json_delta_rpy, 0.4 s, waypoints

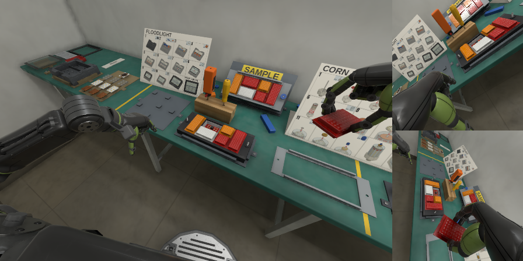R 382 -233 298, 1 1 -100, 82 57 1, 39, tips 16 19 124, 24 73 126, 7 73 125, -10 43 56, -22 41 51. L 379 263 94, -1 0 -100, -96 28 1, 72, tips 15 13 123, 15 -104 124, 6 -43 74, -10 -40 67, -21 -39 60. Base. Head 12 48. Camera 96 16 509, 65 14 -74, 21 -98 0

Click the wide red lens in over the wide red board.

{"right": {"position": {"x": 0.3, "y": 0.1, "z": -0.6}, "rotation": {"roll": 0.3, "pitch": -0.5, "yaw": -0.3}, "grip": 0.26, "thumb": {"thumb_x": 0.4, "thumb_y": 16.9, "thumb_z": -3.5}, "index": {"index_x": -0.9, "index_y": -9.0, "index_z": -2.3}, "middle": {"middle_x": -0.4, "middle_y": -8.5, "middle_z": -2.2}, "ring": {"ring_x": -0.3, "ring_y": -0.6, "ring_z": 0.0}, "little": {"little_x": 0.6, "little_y": -0.4, "little_z": 0.4}}, "left": {"position": {"x": 0.5, "y": 0.4, "z": -0.2}, "rotation": {"roll": -0.2, "pitch": -0.1, "yaw": -0.5}, "thumb": {"thumb_x": -0.7, "thumb_y": 0.9, "thumb_z": -0.1}, "index": {"index_x": -0.1, "index_y": -1.9, "index_z": -0.3}, "middle": {"middle_x": -0.2, "middle_y": 0.2, "middle_z": 0.5}, "ring": {"ring_x": 0.0, "ring_y": -0.1, "ring_z": 0.0}, "little": {"little_x": 0.3, "little_y": 0.0, "little_z": -0.2}}, "base": {"forward": 52.9, "left": 109.7, "turn_left": -10.6}}
